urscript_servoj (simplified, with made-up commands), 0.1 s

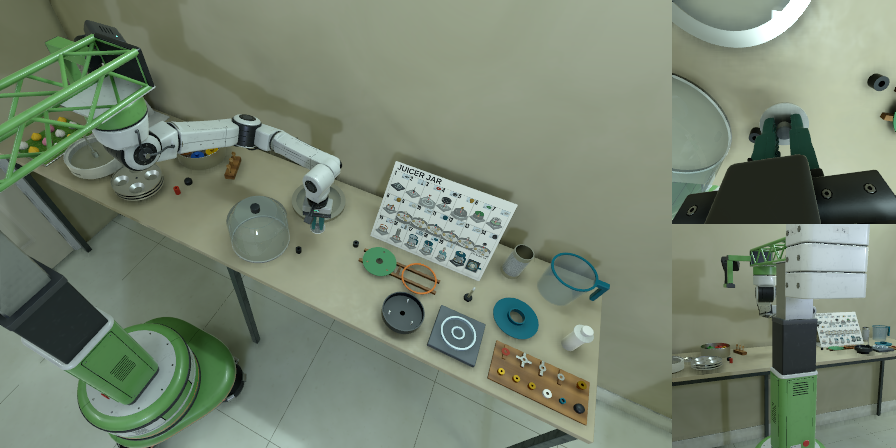R joints 13 68 88 87 -68 -91 -119, 577 -434 918, 0 -1 -100, 33 -94 0, 16. Torso joints 484. Base. Camera -150 -815 1977, 57 24 -79, 45 -89 4
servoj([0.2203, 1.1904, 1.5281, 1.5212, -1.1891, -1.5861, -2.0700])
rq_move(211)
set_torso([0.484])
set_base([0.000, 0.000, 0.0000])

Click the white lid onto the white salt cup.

servoj([0.1369, 1.2429, 1.4972, 1.6439, -1.2510, -1.6611, -2.0958])
rq_move(235)
set_base([0.000, 0.000, 0.0001])
